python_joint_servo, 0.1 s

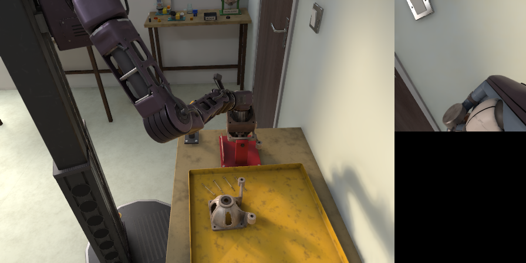R joints 16 35 -54 90 -26 -17 137, 498 -54 225, 32 80 -50, 93 -37 0, 0, tips 12 31 105, 13 50 105, 6 36 63, -8 34 55, -18 33 50. Torso joints 901. Base. Camera 53 -822 767, 26 74 -62, 93 -36 -4
arm.servo_j([0.284, 0.608, -0.939, 1.570, -0.455, -0.303, 2.396])
arm.gripper.move(0.000)
arm.move_thumb(0.012, 0.031, 0.105)
arm.move_index(0.013, 0.050, 0.105)
arm.move_middle(0.006, 0.036, 0.063)
arm.move_ring(-0.008, 0.034, 0.055)
arm.move_little(-0.018, 0.033, 0.050)
torso.move(0.901)
base.move(0.000, 0.000, 0.000)

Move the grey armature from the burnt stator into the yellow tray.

arm.servo_j([0.284, 0.608, -0.939, 1.572, -0.455, -0.304, 2.396])
arm.move_thumb(0.016, 0.059, 0.090)
arm.move_index(0.019, 0.020, 0.089)
arm.move_middle(0.006, 0.036, 0.060)
arm.move_ring(-0.008, 0.034, 0.053)
arm.move_little(-0.017, 0.033, 0.048)
